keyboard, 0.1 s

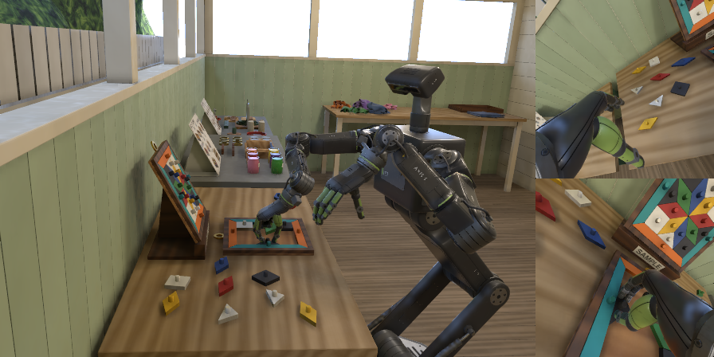R 22 631 1490, 1 100 2, -100 0 3, 22, tips 15 28 124, 23 64 125, 6 65 125, -10 41 65, -22 39 58. L 191 407 1119, 0 100 0, 97 0 25, 96, tips 15 12 123, 21 -106 124, 4 -106 125, -13 -107 122, -28 -104 102. Base. Camera 666, 1 27 96, 100 -3 0

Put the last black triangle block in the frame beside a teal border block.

R> x2 thumb 0 -3 1 index 0 1 0 middle 0 2 0 little 1 0 1
